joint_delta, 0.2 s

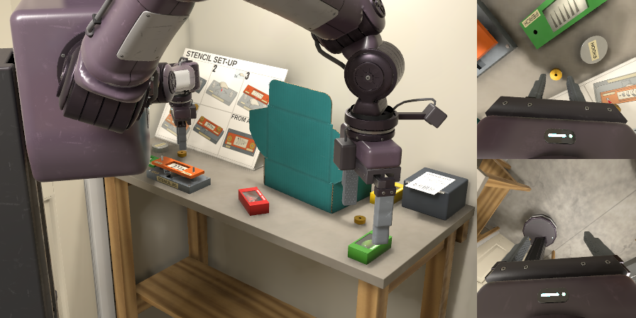R joints -22 135 22 120 -61 31 146, 418 -293 322, 0 0 -100, 0 -100 0, 110. L joints 27 43 61 33 33 -80 79, 268 773 43, 0 0 -100, -1 100 0, 42. Torso joints 907. Base. Camera 91 -1088 753, 17 91 -38, 98 -19 -1

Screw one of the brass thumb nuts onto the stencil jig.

L500500503495497506501500 B500500500
